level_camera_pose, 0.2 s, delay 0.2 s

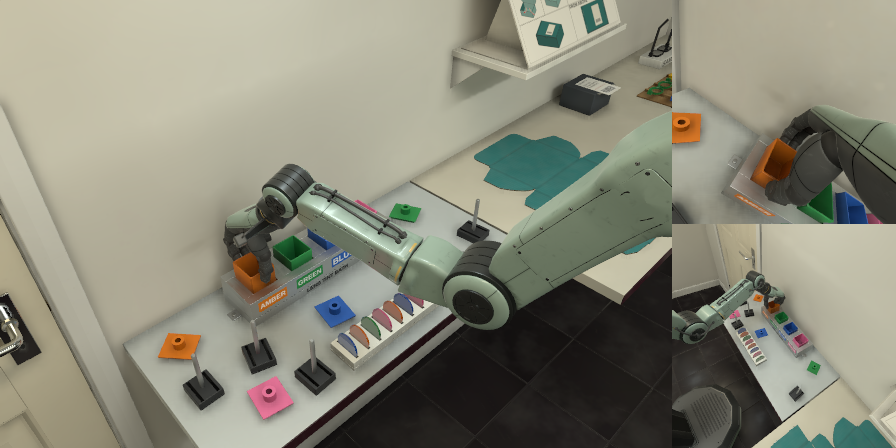R -193 740 818, -1 100 -1, -66 -1 75, 61, tips 19 15 149, 30 96 150, 8 96 150, -13 52 67. Base. Camera 843, -2 62 79, 100 4 0
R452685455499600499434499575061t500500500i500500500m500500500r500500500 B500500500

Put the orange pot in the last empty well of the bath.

R452689455499600500434499575047t500513499i499494500m500493499
